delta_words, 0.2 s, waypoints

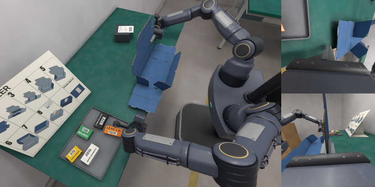R 52 572 706, -34 -7 -94, -94 0 34, 3. L -11 685 252, 14 72 68, 34 -68 65, 0. Base. Camera 711, -1 87 50, 100 1 0

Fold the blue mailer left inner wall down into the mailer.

R right 3 up 1 away 7 tipnear 3 tipleft 1 close 3 L right 5 down 1 away 15 tipaway 0 open 1 B500500500
